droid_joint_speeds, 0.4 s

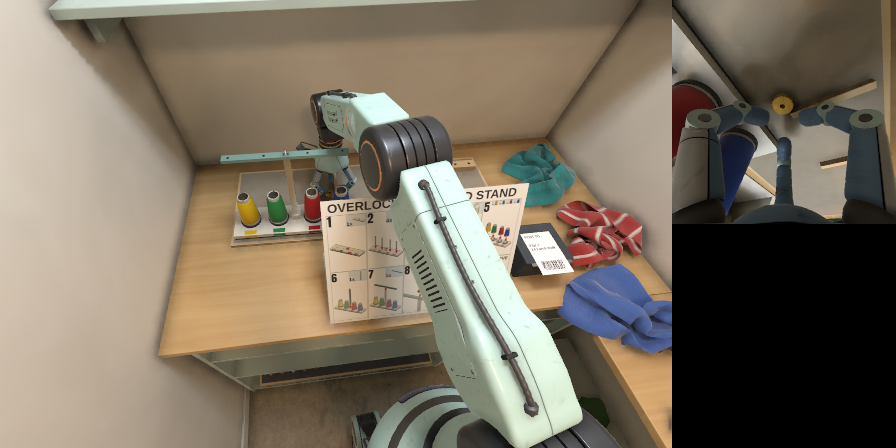R joints -12 63 50 -1 67 71, 645 135 49, -6 -2 -100, 52 -85 -2, 36, tips 0 -26 133, 22 13 133, -22 13 133. Torso joints 315. Base. Camera 41 201 707, 58 -7 -81, -12 -99 0

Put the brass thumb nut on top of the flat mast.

[-0.01, 0.03, -0.05, 0.00, 0.02, 0.01, 0.74, 0.000, 0.000, 0.000, 0.000, 0.000, 0.000, 0.000, 0.000, 0.000, 0.000, 0.000, 0.000, 0.000]
